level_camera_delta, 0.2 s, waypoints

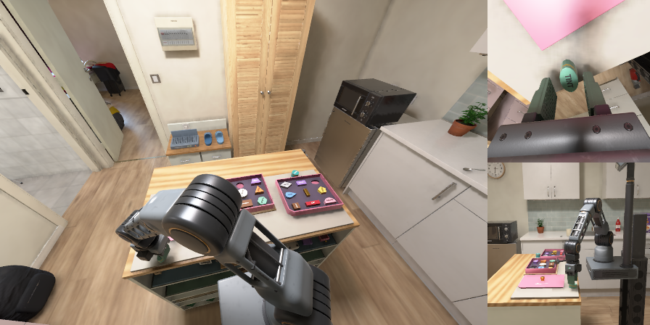R -307 634 227, 1 100 0, 99 -1 -14, 40. Base. Camera 1581, 0 66 75, 100 0 0

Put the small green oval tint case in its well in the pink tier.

R501519500500500500500 B500500500
